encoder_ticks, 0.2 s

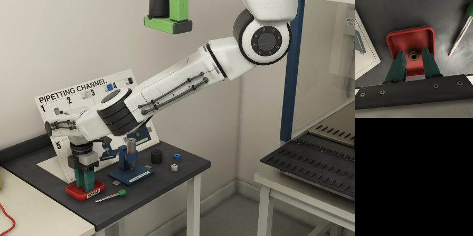R joints -51 59 92 49 -67 -69 -101, 856 176 26, 0 0 -100, -99 -14 0, 34. Torso joints 579. Base. Camera -357 832 840, 70 -60 -40, -65 -76 0
1464,2714,3098,2608,1290,1268,901,34,579,0,0,2048

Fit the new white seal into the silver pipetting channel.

1425,2729,3107,2687,1299,1236,866,42,579,0,0,2048
